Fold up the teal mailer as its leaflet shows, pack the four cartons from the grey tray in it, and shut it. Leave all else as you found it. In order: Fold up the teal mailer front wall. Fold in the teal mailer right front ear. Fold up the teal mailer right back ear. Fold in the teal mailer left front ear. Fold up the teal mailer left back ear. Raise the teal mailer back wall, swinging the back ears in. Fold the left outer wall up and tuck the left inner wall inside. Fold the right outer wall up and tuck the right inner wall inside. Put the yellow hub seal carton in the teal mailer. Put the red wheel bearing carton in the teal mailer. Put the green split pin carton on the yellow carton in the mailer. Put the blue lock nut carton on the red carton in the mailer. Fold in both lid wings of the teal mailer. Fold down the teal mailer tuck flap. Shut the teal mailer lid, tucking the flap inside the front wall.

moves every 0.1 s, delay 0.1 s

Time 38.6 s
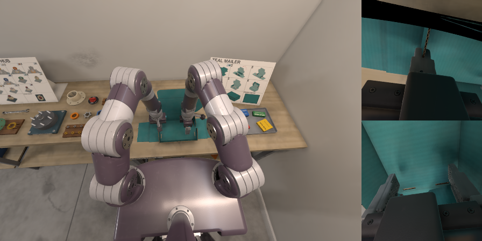C560 R507694351500600500493500600090e516570330 L463694353500600506600500506003e459572323

R520466489
R529479488500500500497
R535493488
R527503491499500500497
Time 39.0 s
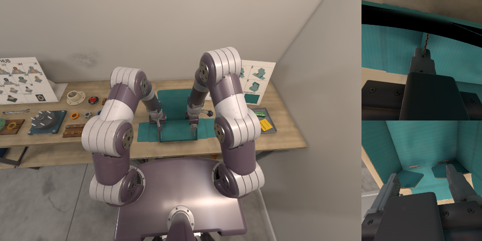C560 R516680347499600501493499600084e523557323 L464694353500600506600500506003e459572324

R514507496
R505505498500500499497
hold
R500500498500500500497
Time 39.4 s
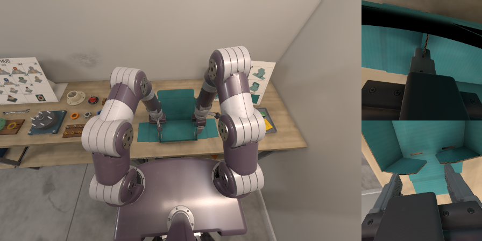C560 R523682344499600500493500600078e528558324 L463694353500600506600500506003e458572324

hold
R500500499500500500497
hold
hold
